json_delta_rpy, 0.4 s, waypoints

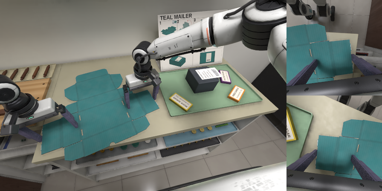R 514 -85 855, 0 4 -100, -22 98 4, 128. L 432 280 855, 1 -4 -100, -22 98 -4, 128. Base. Head -12 50. Camera 145 -16 1345, 63 -13 -77, -21 -98 0

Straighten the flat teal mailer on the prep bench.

{"right": {"position": {"x": -74.0, "y": 2.1, "z": 1.0}, "rotation": {"roll": 0.7, "pitch": 0.4, "yaw": -8.6}}, "left": {"position": {"x": -17.1, "y": -1.5, "z": 1.2}, "rotation": {"roll": -0.7, "pitch": -0.4, "yaw": -8.8}}, "base": {"forward": 0.0, "left": 0.0, "turn_left": -0.1}, "head": {"pan": 0.1, "tilt": -0.1}}
